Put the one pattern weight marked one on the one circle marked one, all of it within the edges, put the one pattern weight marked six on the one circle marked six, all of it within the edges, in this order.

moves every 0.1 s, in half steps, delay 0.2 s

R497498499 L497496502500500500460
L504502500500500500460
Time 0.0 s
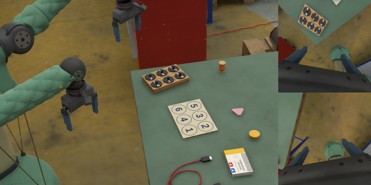C538 R429769557500600500430500428110e320731495 L468754673500600500430500428110e426718790

L517512497500500500460
L539530496500500500460
L563548493500500500470
R498496501 L578562492
L581568492
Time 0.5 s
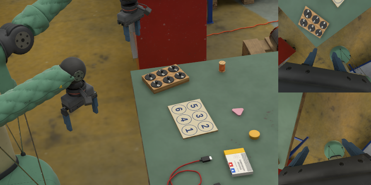C538 R428770557500600500430500428110e320731495 L475759672499600500430500428041e427718789

R496496500 L579574493
L577578493
L569582492
L563588493
L550590494
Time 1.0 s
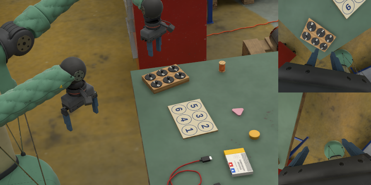C538 R429769557500600500430500428110e320731495 L497779670499600500430499428040e435719782

L535584496
L520568498
L507546500
L498522501
L497510502
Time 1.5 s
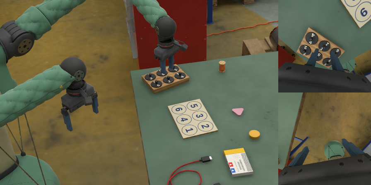C538 R429770557500600500430500428110e319731495 L507801668499600500430500428040e442722775

L497504502
R498498501
hold
L497496499
hold
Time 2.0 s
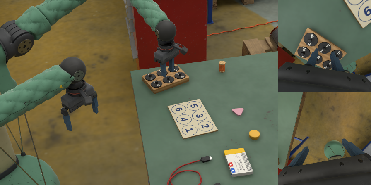C538 R429769558500600500430500428110e319731495 L507804668499600500430500428040e442723775

hold
hold
L497494502
L495492503
L493492504
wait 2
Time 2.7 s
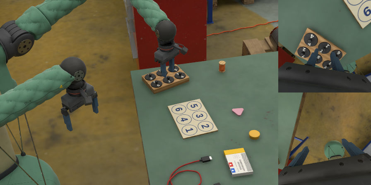C538 R429770558500600500430500428110e320731495 L507804668500600500430500428040e442723775

hold
L498512501
L500528500
L500530500
L498522501499500498460
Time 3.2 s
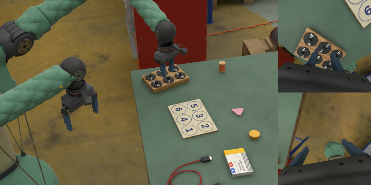C538 R429769558500600500430500428110e320731495 L507806668499600500430500428040e442723775

L497512502
R496496500
hold
hold
hold
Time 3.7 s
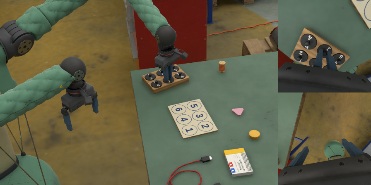C538 R429769558500600500430500428110e320731495 L508811668500600500430500428014e443725774

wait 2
L496486500
L496476500
L497462502
L497452499
L500446484
L505446465
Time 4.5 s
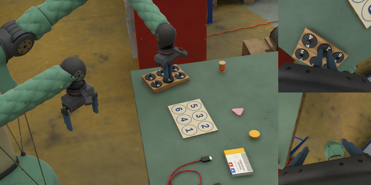C538 R429770558500600500430500428110e319731495 L508807668500600500430500428013e443724775

L511458438
L515472415
L517484402
L520490394
L519494397
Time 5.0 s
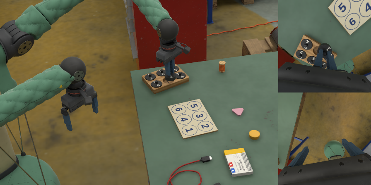C538 R429770557500600500430500428110e320731495 L511797653500600500430500428013e448708756

L519494397
L518494399
L520492394
L519494397
L520494398
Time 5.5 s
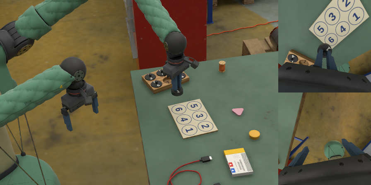C538 R429769558500600500430500428110e320731495 L516797628500600500430500428013e454701733

L520496398
L519500401
L516504412
L513508430
L509510456
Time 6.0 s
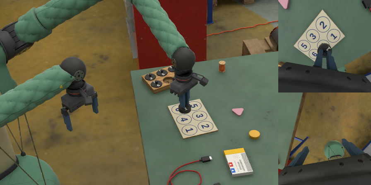C538 R429769557500600500430500428110e320731495 L522797600500600500430500428013e459700704

L503510477
L500506493
L499502498
hold
hold
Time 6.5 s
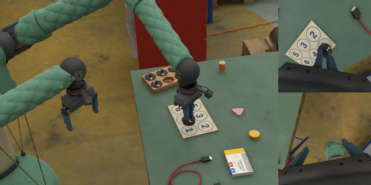C538 R429769558500600500430500428110e320731495 L524801589500600500430500428013e461703693

hold
L498496501
hold
hold
hold
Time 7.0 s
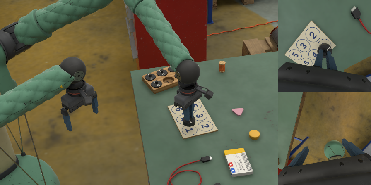C538 R429769557500600500430500428110e320731495 L524802589500600500430500428013e461703692

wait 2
L498510501
L498528501
L498538501
L497534499
L496522500
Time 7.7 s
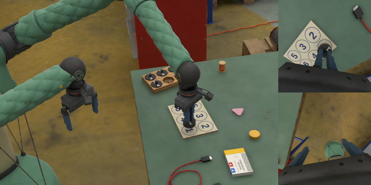C538 R429769558500600500430500428110e320731495 L524805589500600500430500428013e461705692

L496510500
L496500500
L496498500500500500527
L498496501
hold
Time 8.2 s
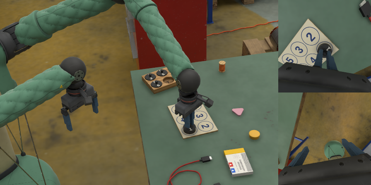C538 R429769558500600500430500428110e320731495 L524812589500600500430500428013e463708691

hold
hold
hold
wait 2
L497480499
L496462505
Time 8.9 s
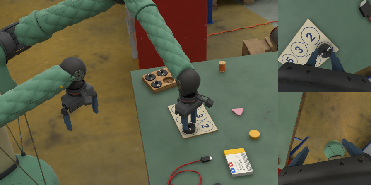C538 R429769558500600500430500428110e320731495 L524812589500600500430500428040e463708691

L485446527
L472442555e490476543
L464454581
L458472596
L454488605
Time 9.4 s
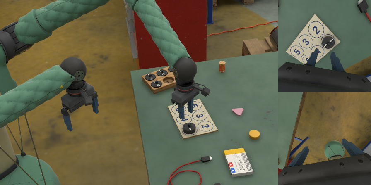C538 R429769558500600500430500428110e320731495 L521801597500600499430500428040e460702699

L454494605
L454498605
L454496605
L453496603
L454496605
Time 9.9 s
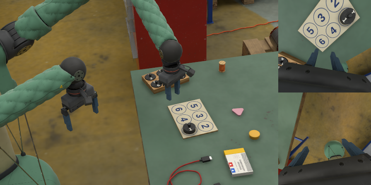C538 R429770558500600500430500428110e320731495 L510800624500600499430500428040e455700728

L454498605
L456500604e470538596
L460504595e473544585
L465508580
L474512554
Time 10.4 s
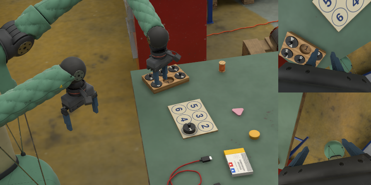C538 R429769558500600500430500428110e320731495 L498800651500600499430499428040e446708759

L484514532
L493510516
L495506507
hold
R496496500
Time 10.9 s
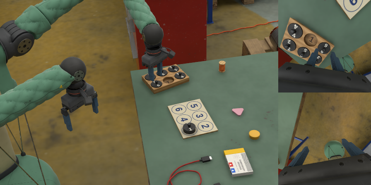C538 R429770557500600500430500428110e320731495 L494804661500600500430500428040e441718773

L497496502
hold
L497498502
L497512502
L497528502
L498530501
L498522501500500500460
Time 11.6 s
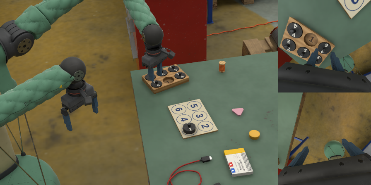C538 R428769557500600500430500428110e320731495 L494805662500600500430500428040e442719774

L497510502
L497502502
hold
hold
hold
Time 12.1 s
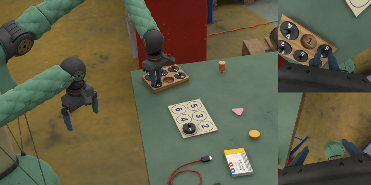C538 R429769557500600500430500428110e320731495 L494811662500600500430500428014e443720773

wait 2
L496486500
L496476500
L497460502
L499452498
L504446486
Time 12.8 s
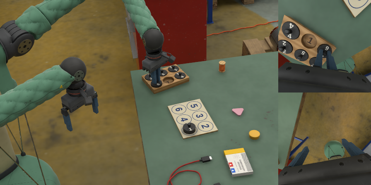C538 R429770557500600500430500428110e319731495 L494808662500600500430500428013e442720774

L514448471
L529460446
L541472423
L544484412
L547490406
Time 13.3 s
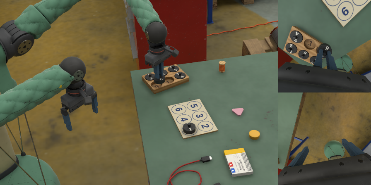C538 R428769558500600500430500428110e319731495 L499798653499600500430500428013e444711766

L548496407499500498500
L546500411
R497496502 L540504421
L531510438
L518512464
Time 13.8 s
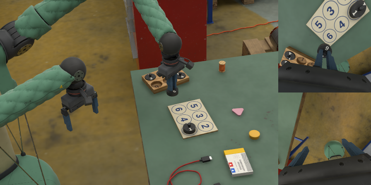C538 R429769557500600500430500428110e320731495 L512798629499600500430500428013e452700737

L510512481
L503506494
L499502498
hold
hold
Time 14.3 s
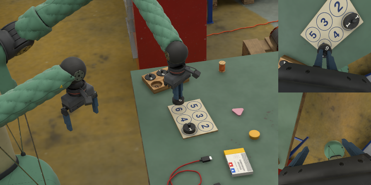C538 R429769558500600500430500428110e320731495 L516802622500600500430500428013e456701726

hold
L498510501
L498528501
L498538501
L496536500
L496524500
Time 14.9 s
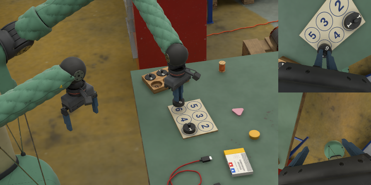C538 R429769558500600500430500428110e320731495 L516805621500600500430500428013e457702725

L496512500
hold
L497498502500500500527
L498496501
hold
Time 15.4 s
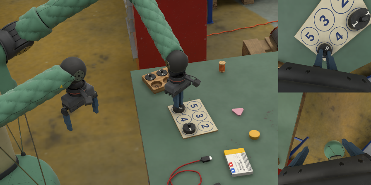C538 R429769558500600500430500428110e320731495 L516812621500600500430500428013e458704724

hold
hold
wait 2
L497478502
L497458502
R496496500 L495428503
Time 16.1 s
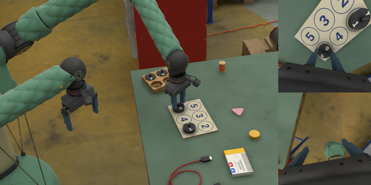C538 R429770558500600500430500428110e320731495 L516812621500600500430500428040e458705723

L488402507
L478386517
L471390526
L473418525
L477448520
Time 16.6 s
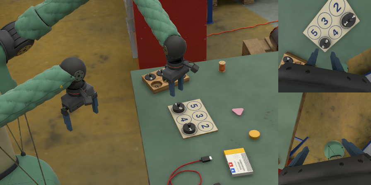C538 R429769557500600500430500428110e320731495 L514793623500600500430500428040e454698730

L486474512
hold
hold
hold
hold
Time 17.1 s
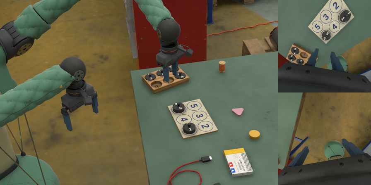C538 R429770558500600500430500428110e320731495 L510781628500600500430500428040e450695737

hold
hold
L495496499
hold
hold
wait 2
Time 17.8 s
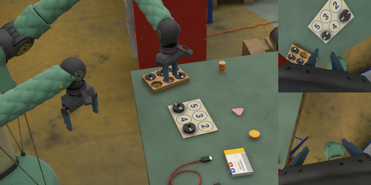C538 R429769558500600500430500428110e320731495 L509781628500600500430500428040e450695737

hold
hold
hold
hold
hold
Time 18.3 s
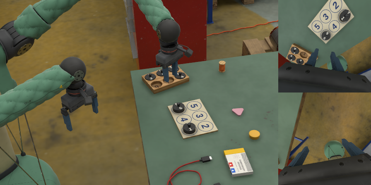C538 R429769558500600500430500428110e320731495 L509781628500600500430500428040e450695737

hold
hold
hold
hold
hold
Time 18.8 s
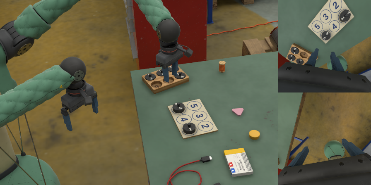C538 R429769558500600500430500428110e320731495 L509781628500600500430500428040e450695737

done
